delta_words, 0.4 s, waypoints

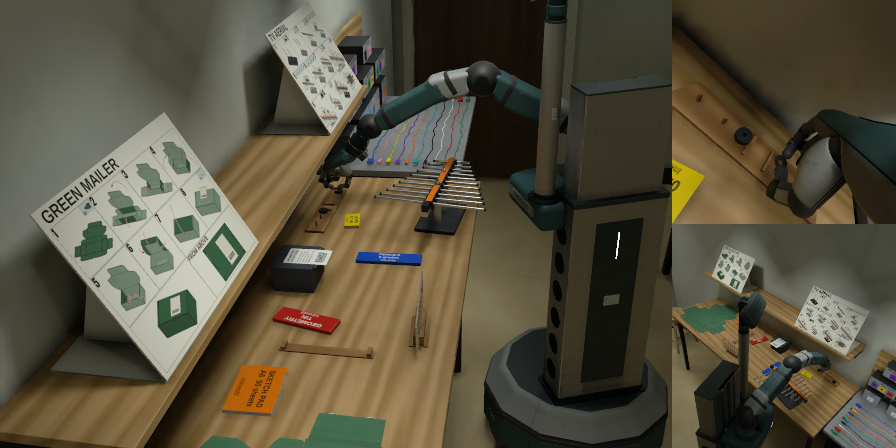R -61 963 2134, 0 100 0, -97 0 23, 4, tips 18 34 106, 18 62 107, 7 44 66. Base. Camera 1025, -3 45 89, 100 7 0

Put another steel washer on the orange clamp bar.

R right 31 up 17 near 8 tipaway 0 close 2t500502499i500499499m500500501 B500500500
